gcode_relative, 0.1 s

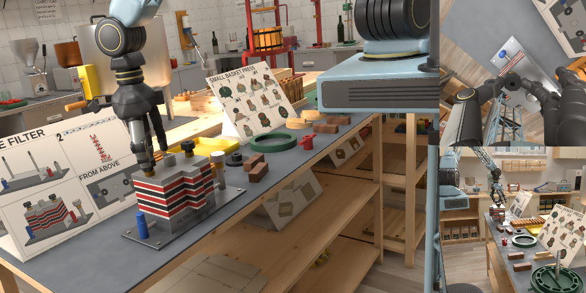R 528 409 191, -1 0 -100, 57 -82 0, 30, tips 0 -28 176, 30 94 177, 0 25 178, -30 94 176. Base. Camera -110 1036 472, 54 -79 -30, -84 -52 -13

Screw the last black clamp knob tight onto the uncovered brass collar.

G91 G1 X0.5 Y-0.6 Z0.0 A0.1 B0.1 C-0.4 S15.0
